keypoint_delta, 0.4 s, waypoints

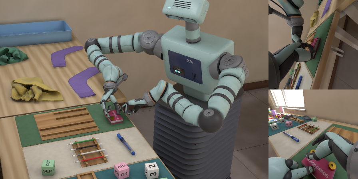R -61 821 1438, 46 71 -54, -76 -1 -66, 20, tips 12 18 105, 12 64 105, 5 37 62. L 7 856 1461, -30 93 -21, 95 27 -17, 0, tips 28 -65 79, 24 -93 102, 5 -34 53. Base. Camera 868, 2 44 90, 100 -4 0

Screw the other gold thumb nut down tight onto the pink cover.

R500495499496500497503500503t501500500i500499500m500500500 L496511499512502497511504497t500500501i498533504m500500500 B500500500
